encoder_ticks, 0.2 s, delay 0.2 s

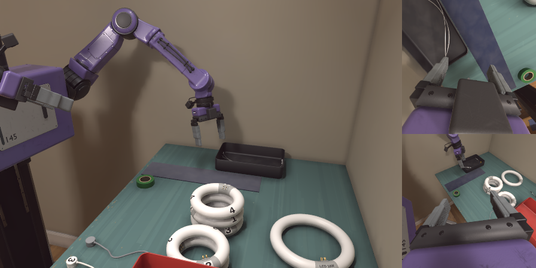R joints 139 77 79 142 104 54 -18, 360 -79 366, 40 74 -53, 91 -37 17, 94. L joints 148 28 -6 95 0 -45 -36, 552 390 120, 23 -14 -96, -55 -83 -1, 94. Torso joints 683. Base. Camera 930 -560 573, -37 84 -39, 92 40 0
3629,2926,2952,3661,3235,2666,1849,94,3729,2368,1978,3126,2044,1535,1638,94,683,0,0,2048

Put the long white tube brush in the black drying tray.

3629,2926,2951,3661,3234,2666,1850,94,3819,2357,1946,3246,2047,1625,1672,94,682,0,0,2048
